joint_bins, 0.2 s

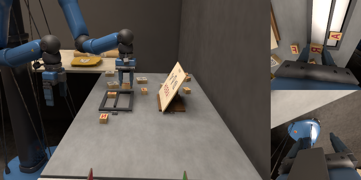R joints 8 -28 137 0 -109 -8, 255 -240 62, 0 0 -100, 0 -100 0, 94. L joints -28 19 90 0 -109 123, 492 2 67, 0 1 -100, -100 -9 -1, 41. Torso joints 692. Base. Camera 770 -1039 439, -20 91 -35, 98 22 1

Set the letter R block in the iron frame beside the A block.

128 128 128 128 128 128 255 107 127 129 129 128 159 81 128 128 128 128
